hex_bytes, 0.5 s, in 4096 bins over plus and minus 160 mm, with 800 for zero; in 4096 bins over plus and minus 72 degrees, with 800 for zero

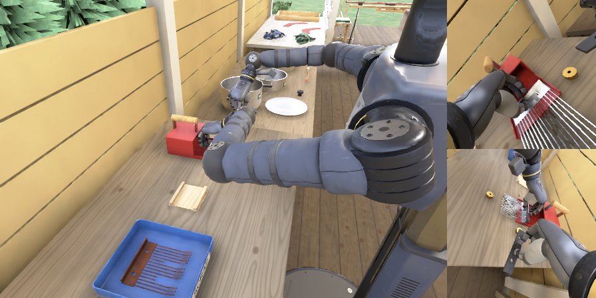R 74 548 1044, 0 100 0, -59 0 -80, 4, tips 15 33 124, 16 59 126, 7 45 63, -10 43 56, -22 42 51. L -50 597 886, -22 97 9, 80 23 -56, 18, tips 15 -30 124, 23 -64 125, 5 -61 125, -12 -61 121, -28 -63 109. Base. Camera 628, 0 57 82, 100 0 0

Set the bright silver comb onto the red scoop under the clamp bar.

800800800800800800FFF800800800800800800800800800800800800800800800721858573800800800D9080D7B78058008008008008008007F380180A800800800800800800
